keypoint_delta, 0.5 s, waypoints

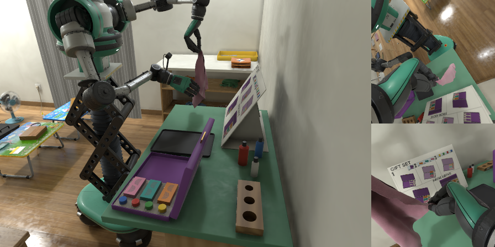R 50 390 1173, 68 57 46, 63 -12 -77, 0, tips 13 39 125, 20 48 125, 4 48 125, -13 47 122, -28 49 109. L 58 219 1264, 41 90 -13, 90 -42 -8, 0, tips 9 -42 124, 20 -47 124, 4 -53 127, -13 -47 122, -27 -49 110. Base. Camera 1358, -1 45 90, 100 2 0

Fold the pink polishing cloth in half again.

R503435449453540498467535500t503520493i499490496m501495498l500500500 L499518526497495473497495473t508482494i499508497m501509496r500500500l500500500 B500500500
